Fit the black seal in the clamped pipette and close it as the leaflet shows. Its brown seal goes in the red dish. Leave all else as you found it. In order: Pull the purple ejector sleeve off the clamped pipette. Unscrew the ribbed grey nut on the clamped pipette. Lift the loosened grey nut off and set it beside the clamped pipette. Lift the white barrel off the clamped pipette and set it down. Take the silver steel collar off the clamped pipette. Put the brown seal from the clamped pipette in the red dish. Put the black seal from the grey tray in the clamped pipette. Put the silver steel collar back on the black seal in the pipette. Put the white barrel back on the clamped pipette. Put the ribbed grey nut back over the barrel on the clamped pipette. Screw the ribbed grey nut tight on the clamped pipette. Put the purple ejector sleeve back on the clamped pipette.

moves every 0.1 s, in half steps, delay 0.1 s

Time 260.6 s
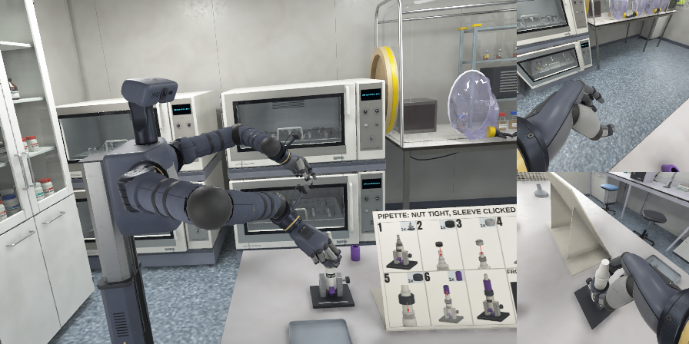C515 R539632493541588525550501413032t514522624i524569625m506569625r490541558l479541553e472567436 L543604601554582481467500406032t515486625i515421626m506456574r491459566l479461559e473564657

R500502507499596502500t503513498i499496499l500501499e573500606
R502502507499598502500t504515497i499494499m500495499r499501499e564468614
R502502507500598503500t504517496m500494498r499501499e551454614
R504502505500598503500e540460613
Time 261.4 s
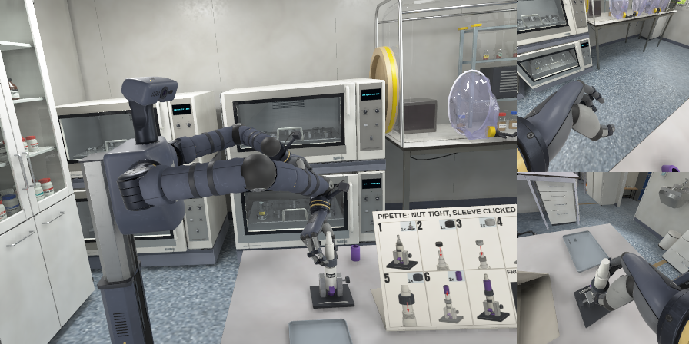C515 R539632494524588459414500449033t514522624i524570625m506570625r490543556l478542551e495564483 L543604601554582481467500406032t515486625i515421626m506456574r491459566l479461559e473563657

R504502498500570500500t505520495e505526549
R502502497503546500500t504519496
R502500497503520500500e503504520
Rt503517496i499492498m500494498
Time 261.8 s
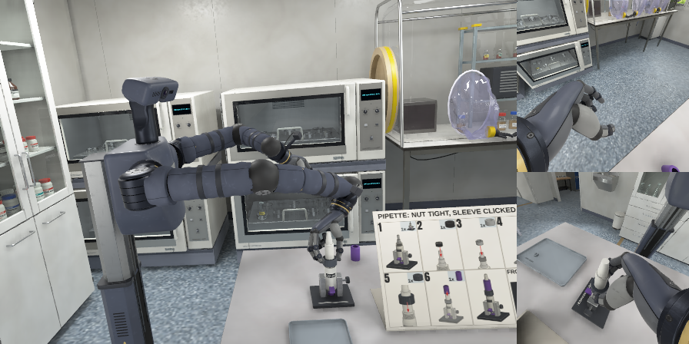C515 R539632495503588453400500492032t515522624i524570625m506569625r490543556l478542551e496568491 L543604601554582481467500406032t515486625i515421626m506456574r491459566l479461559e473563657

Ri499493498
Rt503516497m500495499
R500500497501496498500t502509498i499496499m500497499
R498502496501488498500t500501500i500499500m500499500
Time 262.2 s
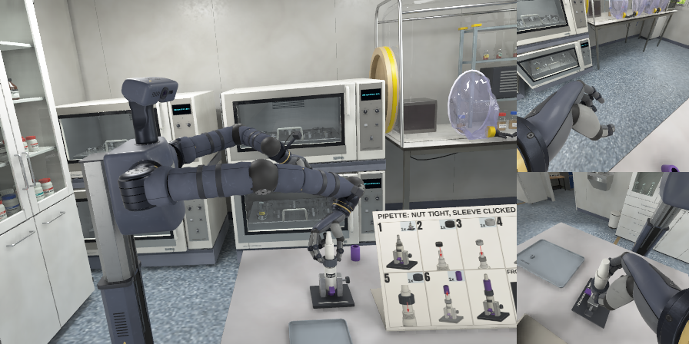C515 R540632495503588453400500493033t515522624i524570625m506569625r490543556l478542551e496568491 L543604601554582481467500406032t515486625i515421626m506456574r491459566l479461559e473563657

R498502496500472500500t500499500i500501500m500501500
R498502496500450500500t500498500i500503500m500503500
R496502495500428500500t500497500i500504500m500504500
R494500495502410501500t500494500i500506500m500506500r500499502l500499501
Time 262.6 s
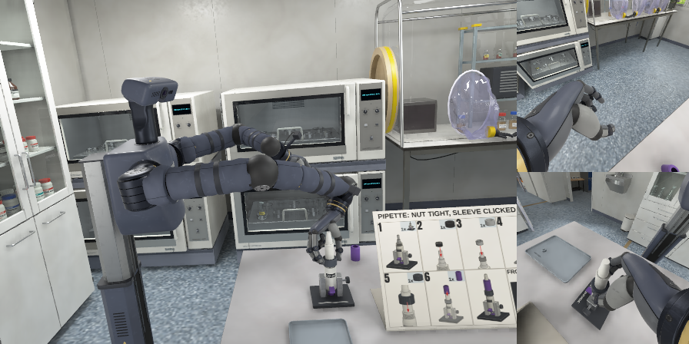C515 R539633494514588455404500471037t515520625i524572625m506572625r490543556l478542551e496563488 L543604601554582481467500406032t515486625i515421626m506456574r491459566l479461559e473563657

R494498495502400501500t500496500i500505500m500506500r500499504l500498504
R492498494500396500500l501497504
R493500492500396500500r500499506l501499505e471470413
R496500492502396501500e464512382
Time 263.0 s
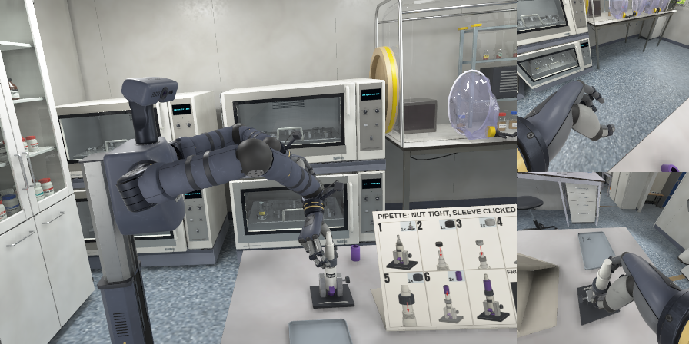C515 R540633494541588476449500414048t515515624i524578625m506578625r490541559l478540554e492550476 L543604601554582481467500406032t515486625i515421626m506456574r491459566l479461559e473563657

R499502492502396501500r500499505l500500503e451530370
R502502491500396500500r500500502e435536368
R503498492500396497500r500500502l500500502e418536370
R503498492501396498500e403538379
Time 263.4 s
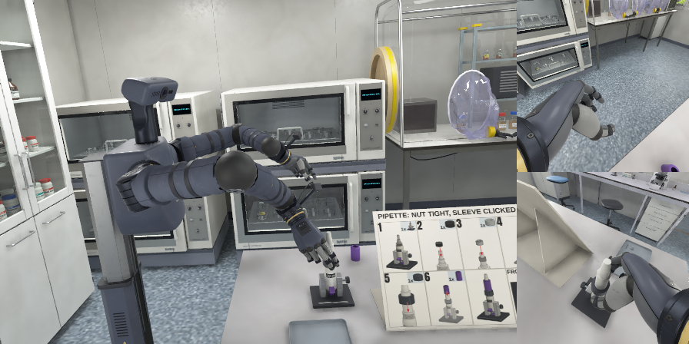C515 R540633493543589517536501407048t515515624i524578625m506579625r490540565l478539558e476556442 L543604600554582481467500406032t515486625i515421626m506456574r491459566l479461559e473563657

R502500494501398498500l501500501e399540395
R505500494501402498500
R508500493501410498500
R508500496501428498500e462508474
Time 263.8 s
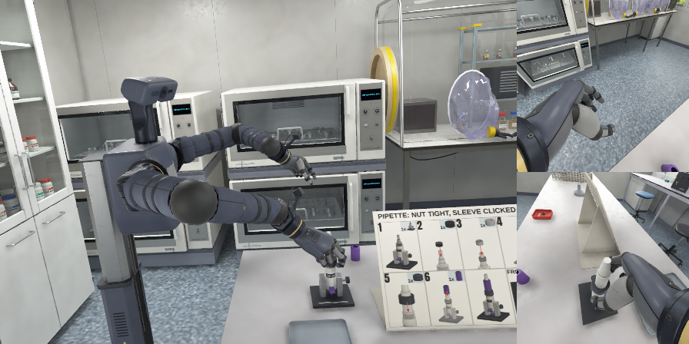C515 R539633493523589541586501450048t515515624i524578625m506579625r490540566l479539560e461561427 L543604600554582481467500406032t515486625i515421626m506456574r491459566l479461559e473563657

R508498496501452498500e481508488
R505498496501478498500e494502495
hold
hold
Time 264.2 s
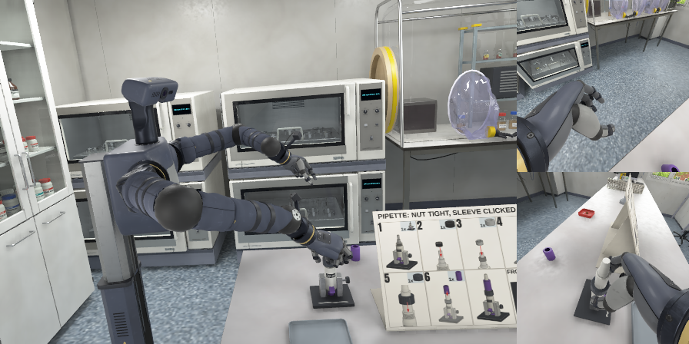C515 R540632493507588547599500487048t515515624i524578625m506579625r490540566l479539560e456561424 L543604601554582481467500406032t515486625i515421626m506456574r491459566l479461559e473562657

R500502500
Rt500505500i500495500m500496500
hold
Rt500505500m500496500
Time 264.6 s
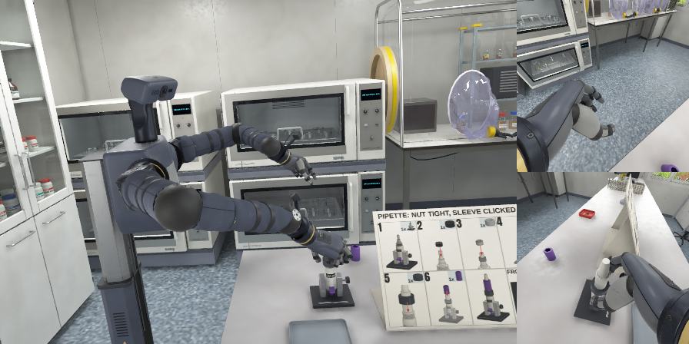C515 R540632493507588547599500486046t515516625i524577625m506578625r490540566l479539560e456562424 L543604601554582481467500406032t515486625i515421626m506456574r491459566l479461559e473563657

Rt500505500i500496500m501496500
Ri500496501m501496501
Rt500499500m500496501
Rt500510498i500497499m500497499r500500499l500500499
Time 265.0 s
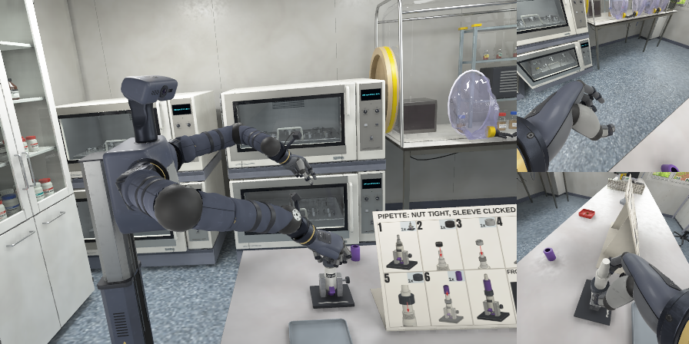C515 R540632493507588547599500486036t515521625i524571625m507572625r490540566l479539560e456562424 L543604601554582481467500406032t515486625i515421626m506456574r491459566l479461559e473563657

Rt502522494i499491497m499492496r500500497l500500497
R497502500500506500500t502527492i499490497m499491496l501500497
R497500500499526502500i499490497r500500497
R497500500499550502500m500490497r500500497l501501498
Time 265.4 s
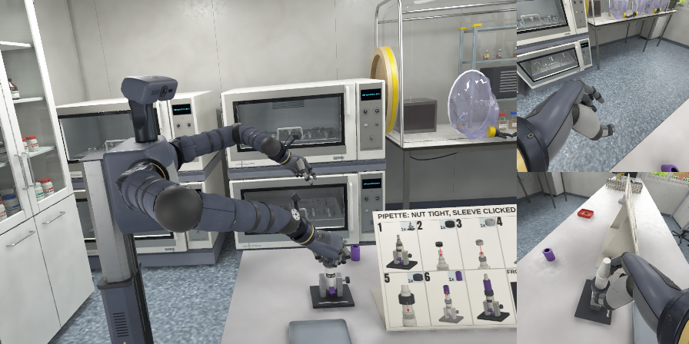C515 R539633493509588546598500482032t515523624i524570625m506571624r490540563l479539557e456562424 L543604601554582481467500406032t515486625i515421626m506456574r491459566l479461559e473563657

R496502499500574500500i498489497l500500498e526530515
R496500502500590500500t502523494r500500497l500500498
R496500502500596500500t502522494i498490498m500491497l500500498
R496500505500596500500t502521494i499491498r500501497l500501498e589496578
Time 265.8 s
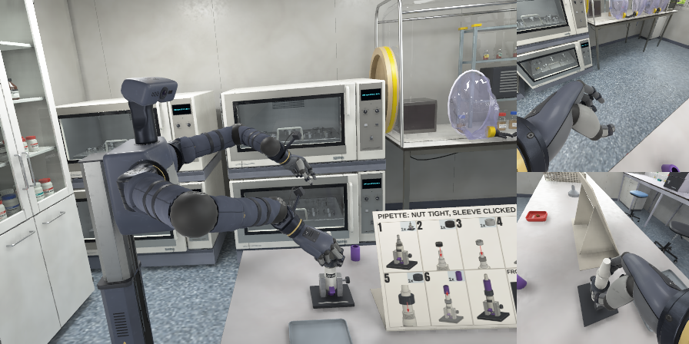C515 R539633493536588531566500425032t515523624i523570625m506571624r490540560l479539554e467568431 L543604601554582481467500406032t515486625i515421626m506456574r491459566l479461559e473563657

R496500505500598500500t502520495i499492498m500493498l500501498
R499500504499598502500t502518495i499493498r500501498l500501498
R499502504500596503500m500494498r500501498e569506600
R500502507500596503500t502518496l500501499e562476607
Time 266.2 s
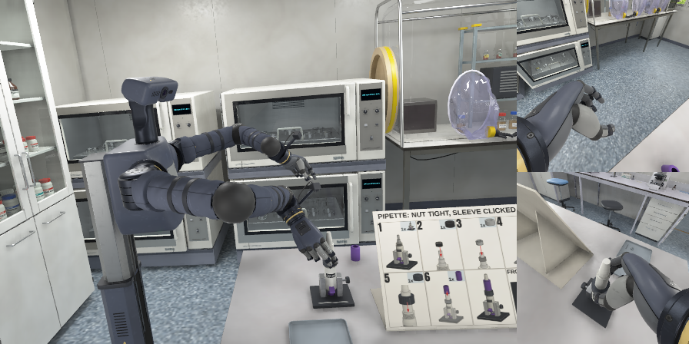C515 R539633494548588500498501400033t515523624i523570625m507571624r490541557l478541552e484569451 L543604601554582481467500406032t515486625i515421626m506456574r491459566l479461559e473563657

R501502506500598503500t502520495i499492498m499493498r500501499e553458613
R502502504499598502500t503524493i499490498m499491497r500501499e540454613
R504500505499596502500t503525493m499490497e528478599
R505500504502596501500e520502583
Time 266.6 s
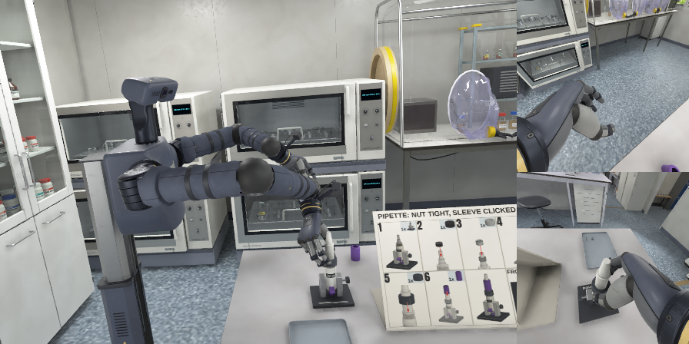C515 R539633494535588467431500427032t515523624i524570625m506571624r490542556l478542551e494561475 L543604601554582481467500406032t515486625i515421626m506456574r491459566l479461559e473563657

R506500502502596501500
R506500502502588501500t502523494m500491498
R503502500500570500500t502521495i499491498m500492498e507528548 Le499500502
R501500498501546498500t502520495i499492498e504506538 Le501500498
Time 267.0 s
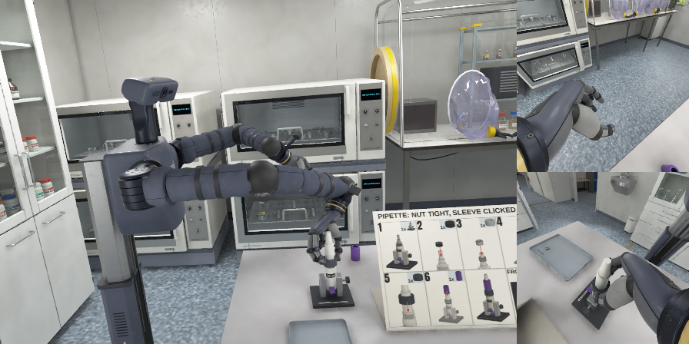C515 R540633494507588454401499484032t515523624i524569625m506571625r490543556l478542551e496568489 L543604601554582481467500406032t515486625i515421626m506456574r491459566l479461559e473563657

R500500500501520498500t502519495i499493498m500493498
Rt502518495
Rt502518496m500494498
hold
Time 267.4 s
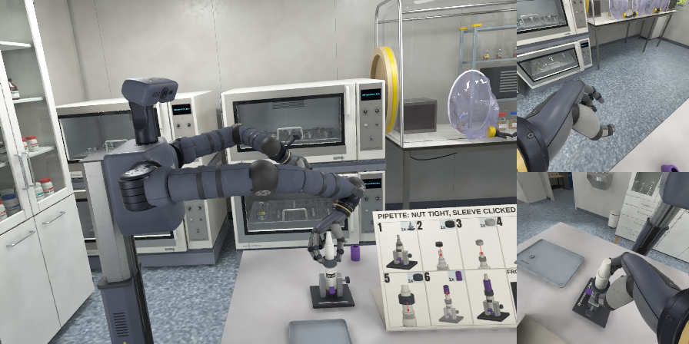C515 R540633494503588453400500493032t515523624i524569625m506571625r490543556l478542551e496568491 L543604601554582481467500406032t515486625i515421626m506456574r491459566l479461559e473563657

R498500499500496500500t501511498i499496499m500496499
R498500499500488500500t500502500i500499500m500499500
R497500498500472500500t500499500i500501500m500501500
R497500498500452500500t499498500i500502500m500503500
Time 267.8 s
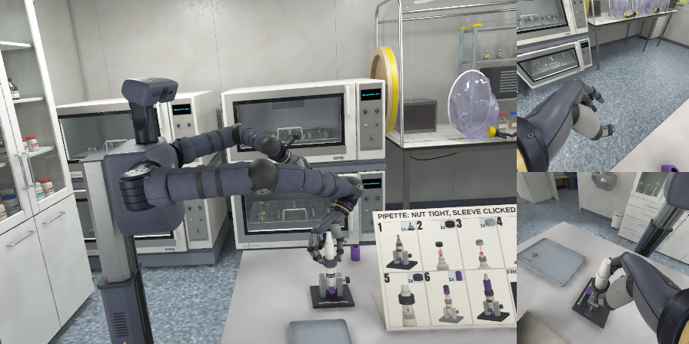C515 R540633494506588454401500486034t515521624i524570625m506571625r490543556l478542551e496567490 L543604601554582481467500406032t515486625i515421626m506456574r491459566l479461559e473563657

R494502498500432500500t499497500i500504500m500504500
R492500497500412500500t499495499i500506500m500506500r500499501l500499501
R492498494501400498500m500504500r500497503l500499504
R493498492500396500500t500497500i500504500r500498506l500499503
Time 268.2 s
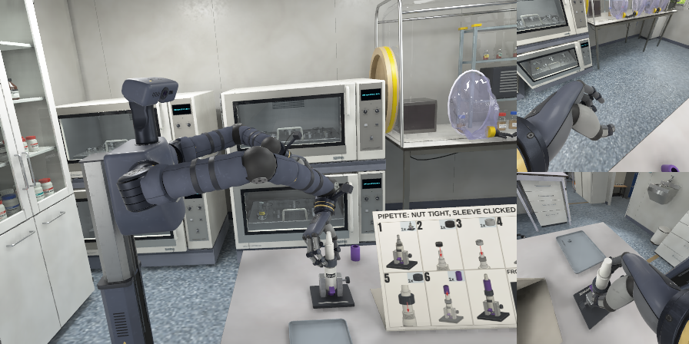C515 R540633494531588465424500434044t515517624i524575625m506577625r490542557l478541552e495557483 L543604601554582481467500406032t515486625i515421626m506456574r491459566l479461559e473563657

R493500492499396502500l501499506e472466421
R496502492502396501500m500501501r500500503l501499504e465502391
R499502492503396500500r500500502l501499504e452526371
R502500491501396498500r500500502l500500502e436536366
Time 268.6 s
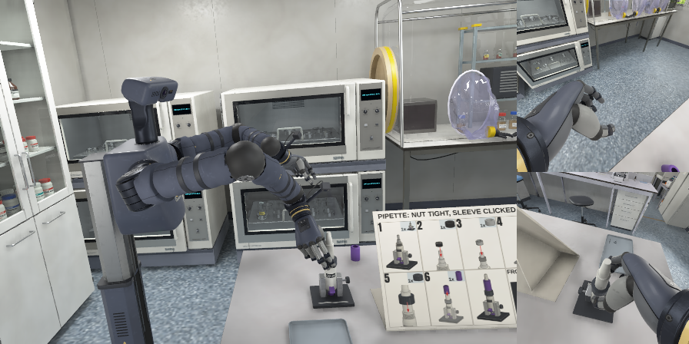C515 R539633493546589498495501400048t515515624i524578625m506578625r490540562l479539558e488550464 L543604601554582481467500406032t515486625i515421626m506456574r491459566l479461559e473563657

R503498492500396497500r500500502e419538371
R502498494500396497500r500500502l500500501e403540376
R504500495500398500500r500500502e400542394
R506500492500402500500
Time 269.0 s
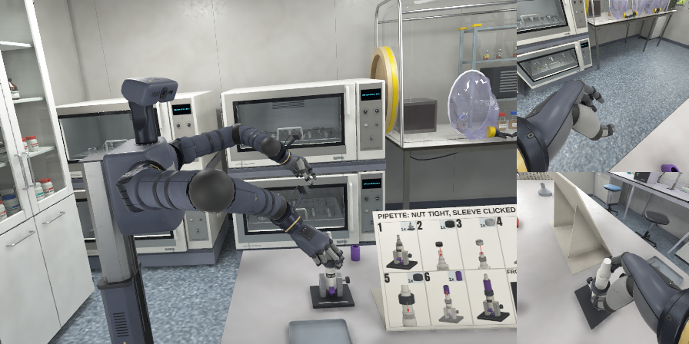C515 R539633494534588532568501426048t515515624i524578625m506579626r490540565l478539559e471558436 L543604601554582481467500406032t515486625i515421626m506456574r491459566l479461559e473563657

R509500492501410498500
R506500495501426498500e459506471
R507498498501448498500e481504488
R507498498501474498500
